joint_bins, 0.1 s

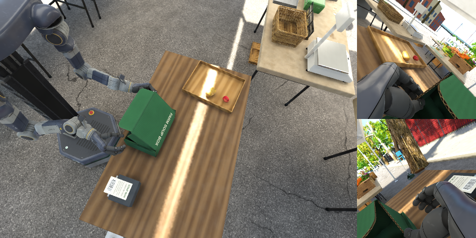R joints 24 2 -42 108 -35 -37 108, 566 -108 159, 78 54 -32, 59 -80 11, 45, tips 15 17 125, 21 77 126, 4 77 126, -12 77 122, -28 79 109. L joints 31 6 -41 101 -40 -36 125, 600 191 143, 88 -40 -24, -41 -91 0, 1, tips 16 -38 124, 20 -54 126, 4 -53 125, -12 -52 121, -27 -49 109. Torso joints 538. Base. Camera 873 -298 1015, -10 43 -90, 93 37 7

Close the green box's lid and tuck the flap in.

132 129 131 135 146 129 99 120 128 128 128 128 127 128 128 128 128 128 128 128 128 128 128 128 128 128 128 128 128 128 1 128 128 128 128 128 128 128 128 128 128 128 128 128 128 128 128 128 128 128
